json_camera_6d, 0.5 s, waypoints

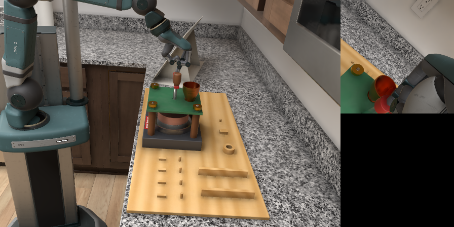R 23 -143 1042, -7 87 49, 100 8 -1, 0, tips 21 44 81, 17 48 125, 6 44 74. Base. Camera 1556, 8 -87 -49
{"arm": {"position": [0.023, -0.143, 1.042], "rotation": [0.050, -0.485, 0.873, 0.996, 0.083, -0.011], "gripper": 0.000, "thumb": [0.021, 0.044, 0.081], "index": [0.017, 0.048, 0.125], "middle": [0.006, 0.044, 0.074]}, "base": [0.000, 0.000, 0.000]}

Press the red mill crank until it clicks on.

{"arm": {"position": [0.021, -0.126, 1.051], "rotation": [0.050, -0.484, 0.874, 0.996, 0.090, -0.007], "gripper": 0.000, "thumb": [0.022, 0.044, 0.080], "index": [0.017, 0.048, 0.125], "middle": [0.006, 0.044, 0.075]}, "base": [0.000, 0.000, 0.000]}
